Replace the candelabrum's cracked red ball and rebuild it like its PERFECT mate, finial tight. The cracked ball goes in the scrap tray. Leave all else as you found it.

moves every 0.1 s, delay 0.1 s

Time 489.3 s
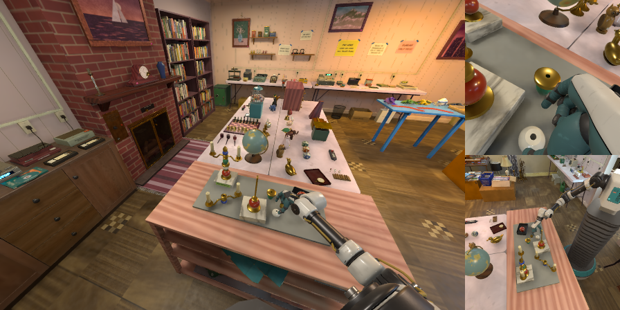C536 R565673375459591503507500600040t515509624i515584625m506543574r490540566l479539560e594615271

R508503497
hold
hold
hold
hold
R491514501
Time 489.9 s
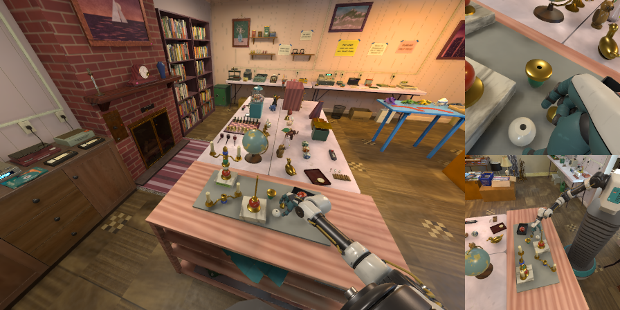C536 R568675375459591503508500600040t515509624i515584625m506543574r490540566l479539560e596614270

R484528501t500506500i500494500
R483528501t500512500i500488500
R489515501t500512500i500488500
R495505500t500510500i500488500
Rt500497500i500488500
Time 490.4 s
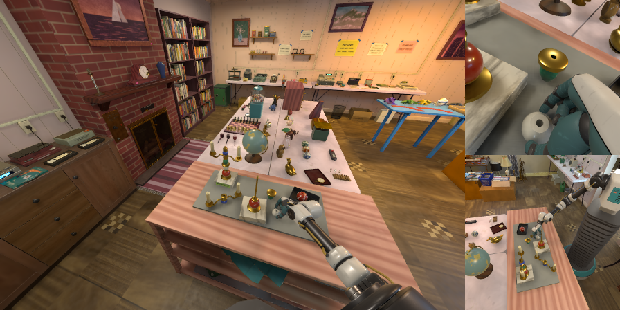C536 R563684375459591503508500600024t515519624i515573625m506543574r490540566l479539560e587622271

Rt501500499i501497499
Rt501509498i502492497m500500498r500500498l500501498
R499500499t501519496i502489496m500500497r500500497l501500497
Rt501518497i502487497m500500497l501501497
Rt500517497i501485497m500500497r500500497l501501497
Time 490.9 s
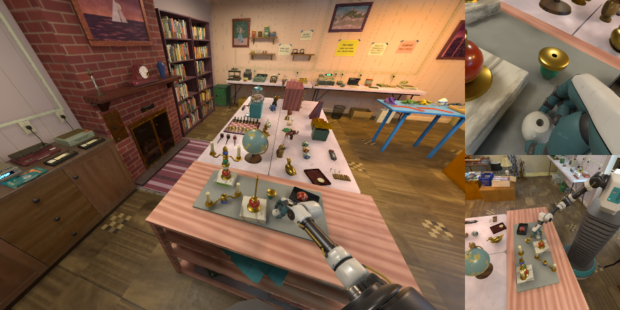C536 R562685375459591503508500600022t516520624i515570625m506543572r490540564l479539558e586622271

Rm500500497r500500497
Ri502484496m500500497l500500498
Rm500500497r500500497l500500498
hold
R499492500m500500497r500501497l500501498
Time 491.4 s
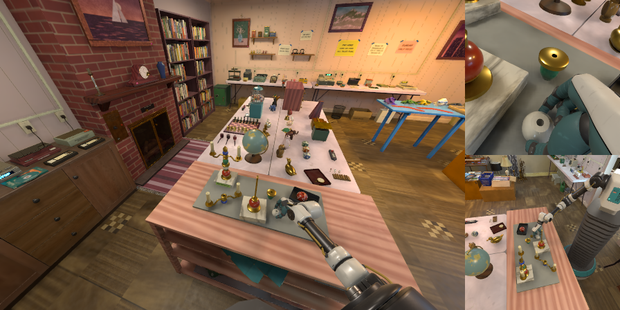C536 R563685375459591503508500600022t515520624i516570625m506544567r490540560l479540554e586622271

R499479500
R496463501
R493450501500499500500t502517497m500501498r499501498l500501498
R489444501500498500500
R487442502500498500500
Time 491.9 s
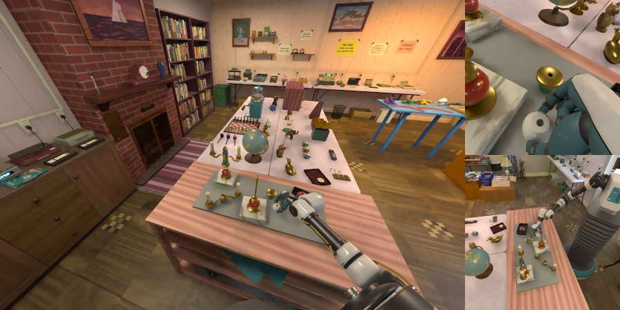C536 R561670376459591503507500600022t514520624i516570625m506544564r490542557l478542552e592617271

R485443503500498500500
R484442503500497500500
R482444504500497500500
R479445504500497500500
R475446505t503517497i501484496r500501500
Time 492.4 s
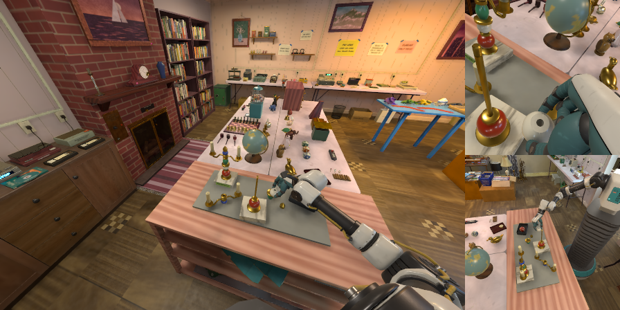C536 R553642378460591501503500600022t514520624i516570625m506545563r490542556l478542551e602605276

R473448505500497500500
R470450506500497501500
R467452507500497501500
R468459507500498500500
R472469506500498500500
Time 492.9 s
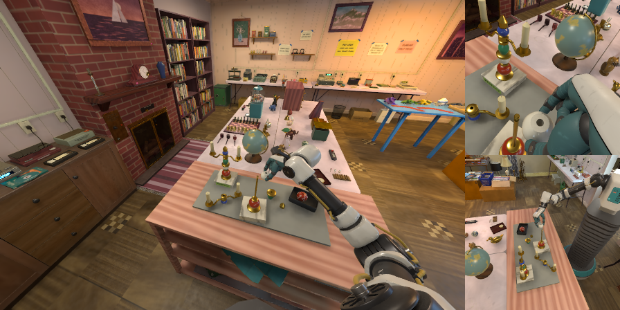C536 R539618381459591499499500600022t516520624i514570625m506545563r490543556l478542551e594606288

R480484504
R489501501500499500500
R495508500
hold
hold
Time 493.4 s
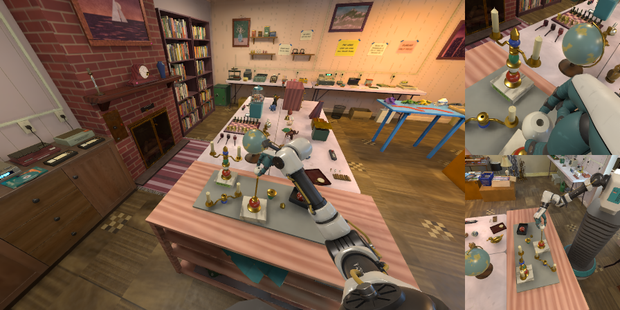C536 R533615382459591498497500600022t516520624i514570625m506545563r490543556l478542551e580613294

hold
hold
R499503498
R499509498
R499513498t500517496i503484496
R499515498
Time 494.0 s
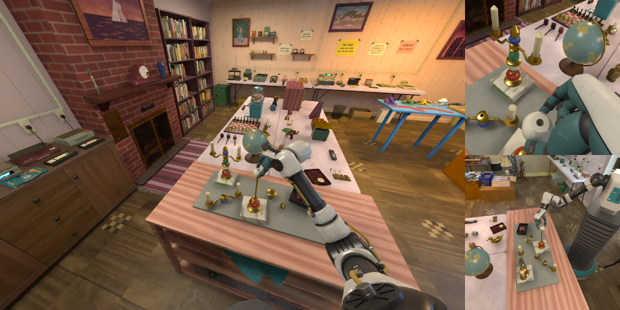C536 R533618382459591499497500600022t516520624i514570625m506545563r490543556l478542551e580614293

R499524499
R499534499
R499543499
R499549499
R500552499
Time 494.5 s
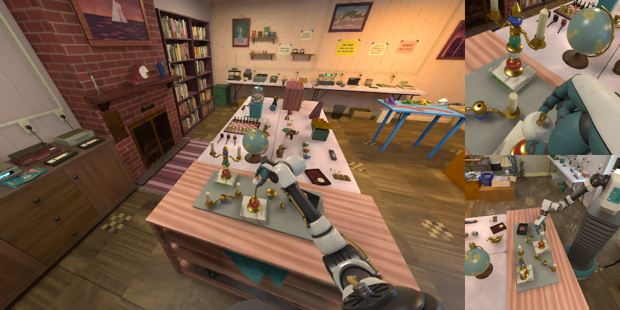C536 R533637382459591498497500600022t514520624i515570625m506545563r490543556l478542551e576621286

R500551499
R499542498
R499531499t501512498i501488498
R499518499t500504499i500496499
R499509499t500499500i500501500
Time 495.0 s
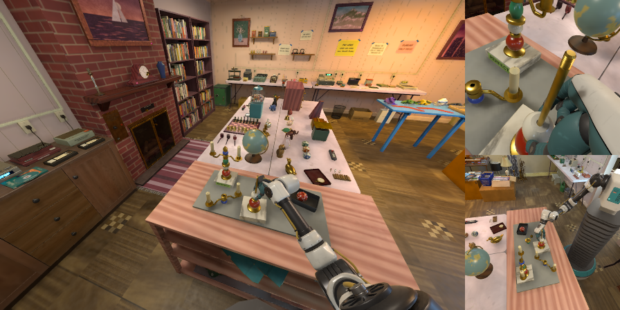C536 R533656382459591498497500600023t514520624i515571625m506545563r490543556l478542551e572626281

R499502499t500497500i500503500
Rt500495500i500505500
Rt500489500i500512500m500499505r500500503l500498504
Rt500492500i500510500m500500506r500499504l500499503
Rt501496500i500506500m500500506r500498507l501498506
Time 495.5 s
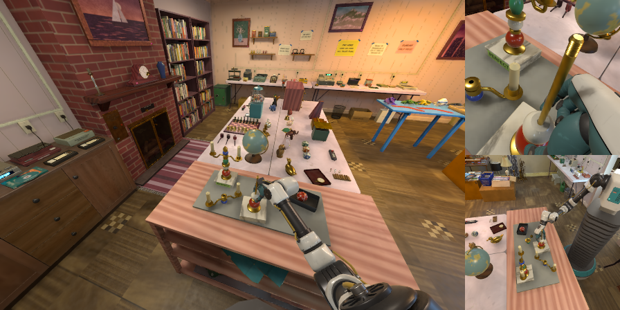C536 R533658382459591499497500600035t514512624i515580625m506544566r490542558l478541553e571627280

Rm500500506r500499504l500500503
R506497499m500499505r500501504l500500503
R518495500r500500502l500500502
R530495503t500494500i500506500r500500502
R536498509500502500500
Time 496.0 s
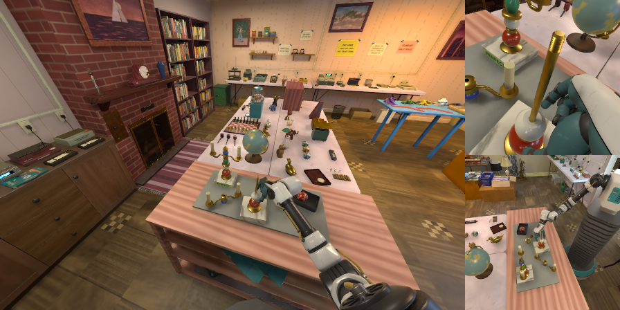C536 R537657382459591499497500600038t515510624i515583625m506543574r490541564l478540558e574625280

R538504517500503500500r500499501l501500501
R538511527500504500500r500499501
R537515532500505500500
R536517535500506499500r500500501l500499501
R532515530500505499500
